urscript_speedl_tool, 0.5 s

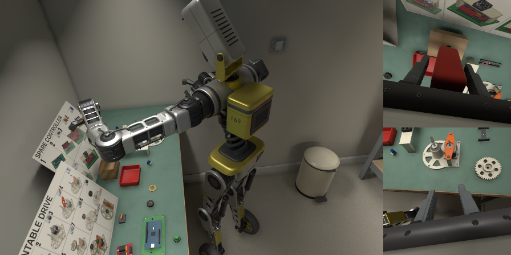R -95 765 1157, -64 73 -24, -34 1 94, 42. L -448 729 829, 0 100 0, -9 0 100, 66. Base. Camera 902, -3 61 79, 100 6 0

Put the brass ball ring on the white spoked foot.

speedl(in_tool([0.000, 0.000, 0.000, 0.00, 0.00, 0.00]), a=5) # right
rq_move(159) # right
speedl(in_tool([-0.001, 0.001, -0.138, 0.00, 0.00, 0.00]), a=5) # left
rq_move(102) # left
set_base([0.000, 0.000, 0.000])
